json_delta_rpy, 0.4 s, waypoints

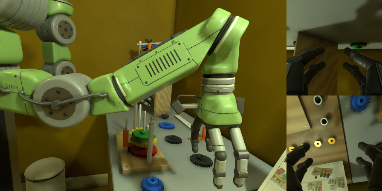R 485 -304 138, 9 -2 -100, 21 98 0, 100, tips 18 -58 146, 18 58 146, -18 58 146, -18 -58 146. L 586 479 74, 81 -19 -55, 23 97 0, 39, tips 18 27 147, 18 -28 147, -18 -27 147, -18 28 147. Base. Camera 250 -573 335, 25 95 -20, 97 -25 5

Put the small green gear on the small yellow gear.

{"right": {"position": {"x": 0.1, "y": -0.1, "z": -0.2}, "thumb": {"thumb_x": 0.0, "thumb_y": 0.3, "thumb_z": -0.3}, "index": {"index_x": 0.0, "index_y": 0.0, "index_z": 0.5}, "middle": {"middle_x": 0.0, "middle_y": 0.0, "middle_z": 0.5}, "ring": {"ring_x": 0.0, "ring_y": 0.1, "ring_z": 0.5}}, "left": {"position": {"x": 140.3, "y": 72.5, "z": -3.5}, "rotation": {"roll": 0.3, "pitch": -0.3, "yaw": 23.7}, "index": {"index_x": 0.0, "index_y": -0.1, "index_z": -0.1}, "middle": {"middle_x": 0.0, "middle_y": -0.6, "middle_z": -0.1}, "ring": {"ring_x": 0.0, "ring_y": 0.0, "ring_z": -0.1}}, "base": {"forward": -0.1, "left": 0.0, "turn_left": 0.0}}
